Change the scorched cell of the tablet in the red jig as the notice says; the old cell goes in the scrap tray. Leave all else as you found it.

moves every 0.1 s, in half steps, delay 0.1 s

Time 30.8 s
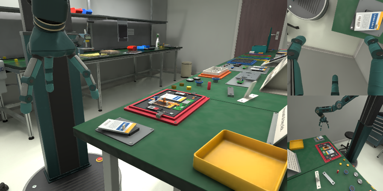C518 R452539356500600500560500420148t500416653i573542653m427542653e440457399

hold
R500504500500510500500t500506500i495497500m505497500
R500512500500526500500t500512500i490494500m510494500
R500512500500554500500t500511500i490494500m510494500
R501506498500586500500t500509500i491495500m509495500
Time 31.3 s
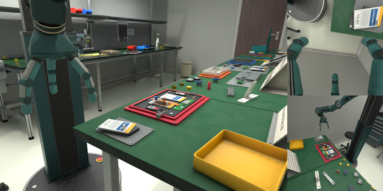C518 R452541356500600500549500413135t500425653i565538653m435538653e440456398

R498502499500604500500t500506500i491495500m509495500
R498500499500608500500t500505500i491495500m509495500
R499500509501590498500t500505500i491495500m509495500
R504498521501562498500t500507500i491495500m509495500
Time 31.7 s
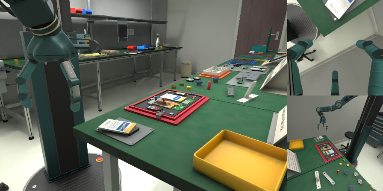C518 R452541356499600500476500403113t500433653i555532653m445532653e434457397

R509500540500544500500t500508500i491495500m509495500
R515502562498538499500t500508500i490494500m510494500
R521502584500536500500t500508500i490494500m510494500
R523500596500536500500t500508500i490494500m510494500
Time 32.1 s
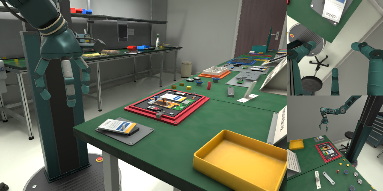C518 R455541366500600500444500417090t500442653i544525653m456525653e429470412

R524500602500532500500t500508500i490494500m510494500
R524500602500524500500t500508500i489494500m511494500
R525500600500516500500t500511500i489494500m511494500
R525500600t500512500i489493500m511493500
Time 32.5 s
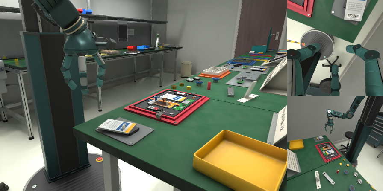C518 R460541389500600500428500431065t500452653i532518653m468518653e425480435

R525502600t500513500i489493500m511493500
R527502601t500513499i490494499m510494499
R526500603t500513499i494497499m506497499
R524500602t500513500i496498500m504498500
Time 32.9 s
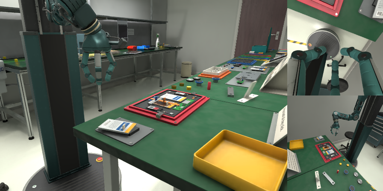C518 R466541411499600500427499432035t500468653i520511653m480511653e420483453

R525502600t500504500i498499500m502499500
R525502600t500508497i486492494m514492494
R524500602t500503500i499499500m501499500
R524500602t500507498i493496497m507496497
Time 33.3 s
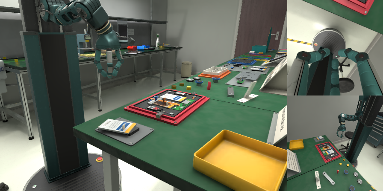C518 R471541433499600500427499432016t500479651i512507650m488507650e410482464

R525500600t500515493i485491490m515491490
R527502601t500499501i503502501m497502501
R527502601t500496503i509505504m491505504
R527500601
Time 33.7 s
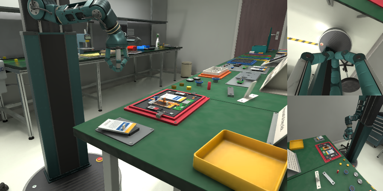C518 R476541455499600500427499432006t500486649i509505649m491505649e401481462

R527500601
R528502602
R527500597
R523500588
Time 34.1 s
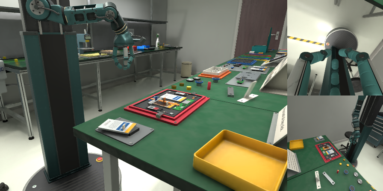C518 R482541477500600500427500432022t500481652i516510652m484510652e403482454

R519500567
R512500544
R506500522
hold
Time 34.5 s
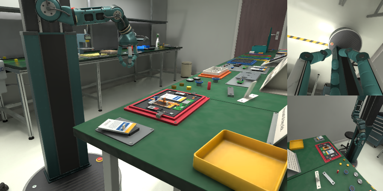C518 R485541490500600500427500432022t500481652i517510652m483510652e411483453

R500500500
hold
hold
B504500496
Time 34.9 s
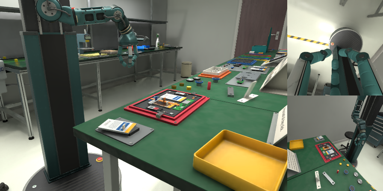C518 R485541491500600500427500432022t500481652i517510652m483510652e411483453

B514500487
B528499475
R504500493500500500500 B541499463
B551498454
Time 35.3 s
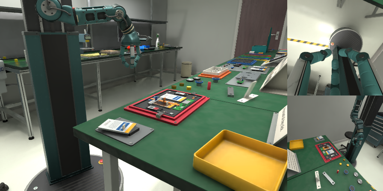C518 R490541481500600500424500436022t500481652i517510652m483510652e414483448

B557497448
R500500496 B561497444
B561497446
B558497448
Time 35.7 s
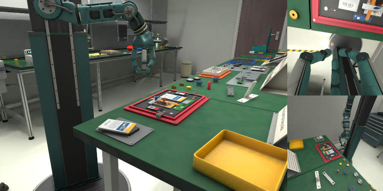C518 R505541445500600500414500448022t500481652i517510652m483510652e423483427

B551498454
B541498464
B529499474
B516499486
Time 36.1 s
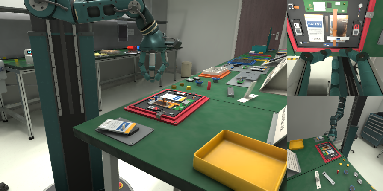C518 R512541414500600501408500460022t500481652i517510652m483510652e429483407

hold
hold
hold
hold
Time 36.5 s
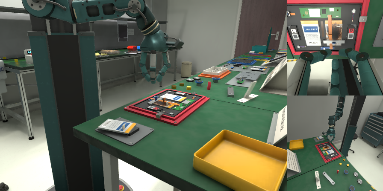C518 R512541412500600500408500461022t500481652i517510652m483510652e430483403

hold
hold
R500500500
hold
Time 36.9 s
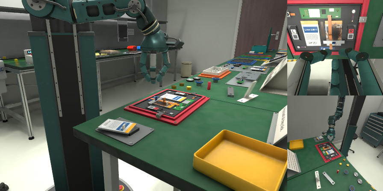C518 R512541411500600500408500461022t500481652i517510652m483510652e430483403

hold
hold
R501504498
R501518498e500518500
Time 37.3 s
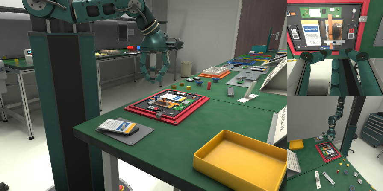C518 R512541412500600500408500462022t500481652i517510652m483510652e430483403

R500534500e500536500
R497542501e500544500
R500538500e500542500
R500528500e500530500
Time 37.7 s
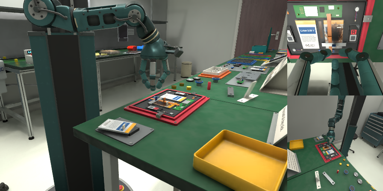C518 R512550412500600500408500461022t500481652i517510652m483510652e430491403

hold
hold
R508500498
R515506495
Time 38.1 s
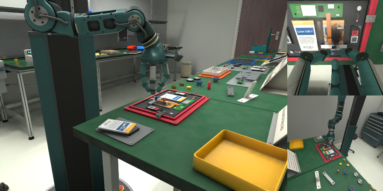C518 R512551412500600500408500461022t500481652i517510652m483510652e430493403

R515518495
R509530496500498500500
R503528499
R500518500
